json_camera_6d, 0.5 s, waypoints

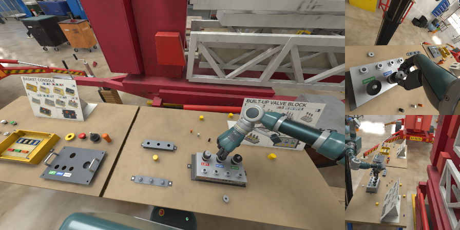R 249 182 550, 1 67 74, -82 42 -38, 19, tips 15 30 125, 24 65 126, 6 64 125, -10 43 56, -22 42 51. Base. Camera 698, 0 -65 -76
{"arm": {"position": [0.249, 0.182, 0.550], "rotation": [0.565, 0.608, -0.557, -0.825, 0.423, -0.375], "gripper": 0.019, "thumb": [0.015, 0.030, 0.125], "index": [0.024, 0.065, 0.126], "middle": [0.006, 0.064, 0.125], "ring": [-0.010, 0.043, 0.056], "little": [-0.022, 0.042, 0.051]}, "base": [0.000, 0.000, 0.000]}

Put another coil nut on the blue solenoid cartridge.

{"arm": {"position": [0.250, 0.191, 0.560], "rotation": [0.565, 0.609, -0.557, -0.825, 0.423, -0.375], "gripper": 0.004, "thumb": [0.016, 0.046, 0.121], "index": [0.022, 0.055, 0.123], "middle": [0.006, 0.058, 0.123], "ring": [-0.010, 0.043, 0.056], "little": [-0.022, 0.042, 0.051]}, "base": [0.000, 0.001, 0.000]}
